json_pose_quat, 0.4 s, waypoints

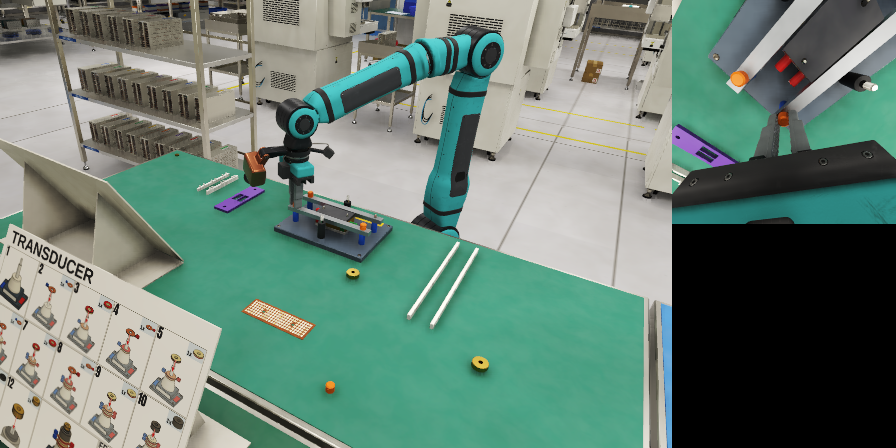R 367 -399 874, 0 0 -100, 77 63 0, 15. Camera 1453 -149 1460, -86 -11 -50, -16 99 6
{"arm": {"position": [0.367, -0.399, 0.874], "rotation": [0.000, 0.428, 0.904, 0.001], "gripper": 0.015}}

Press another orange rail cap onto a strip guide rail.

{"arm": {"position": [0.367, -0.399, 0.876], "rotation": [0.000, 0.431, 0.903, 0.000], "gripper": 0.029}}
